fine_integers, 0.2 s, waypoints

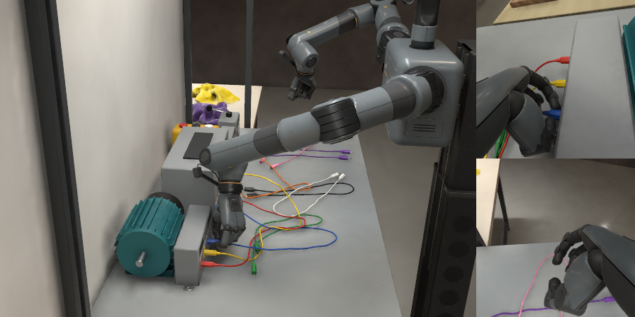R 392 -429 183, 37 -5 -93, -52 -84 -16, 10, tips 17 28 108, 26 64 109, 6 44 75, -13 40 67. L 572 360 37, 36 1 -93, 53 -82 20, 0, tips 10 -35 106, 25 -57 109, 6 -45 63, -14 -43 56. Base. Camera 387 1640 847, 9 -91 -40, -99 -11 1
39200,-42918,18311,-28987,8630,-5790,976,1693,2787,10779,2553,6415,10866,560,4412,7475,-1308,4001,6672,57215,35959,3722,28585,8878,5313,0,1012,-3528,10579,2485,-5711,10920,560,-4476,6338,-1362,-4346,5620,0,0,0

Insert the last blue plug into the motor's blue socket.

37520,-39342,16525,-28088,12783,-5886,968,1691,2794,10779,2562,6408,10870,560,4413,7485,-1335,4069,6620,55444,35942,4702,28593,8876,5311,148,1060,-3232,10521,2485,-6113,10814,560,-4475,6443,-1363,-4294,5725,0,0,0
